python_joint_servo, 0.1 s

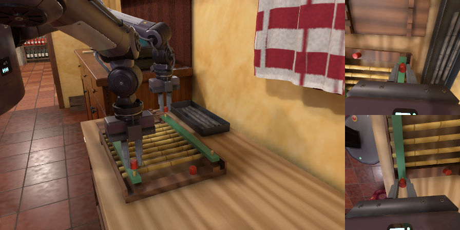R joints 110 41 -119 117 -69 6 63, 415 -165 100, 0 1 -100, 99 17 0, 19. L joints 104 29 -121 74 -70 18 55, 581 220 98, 0 1 -100, 98 18 0, 19. Torso joints 629. Base. Camera 385 -742 430, 21 91 -35, 97 -24 -3
right.servo_j([1.925, 0.722, -2.082, 2.045, -1.205, 0.111, 1.105])
right.gripper.move(0.019)
left.servo_j([1.822, 0.505, -2.119, 1.294, -1.222, 0.315, 0.963])
left.gripper.move(0.019)
torso.move(0.629)
base.move(0.000, 0.000, 0.000)

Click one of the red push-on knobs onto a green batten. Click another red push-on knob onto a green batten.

right.servo_j([1.907, 0.710, -2.109, 2.036, -1.173, 0.086, 1.103])
right.gripper.move(0.000)
left.servo_j([1.799, 0.500, -2.122, 1.285, -1.202, 0.302, 0.964])
left.gripper.move(0.000)
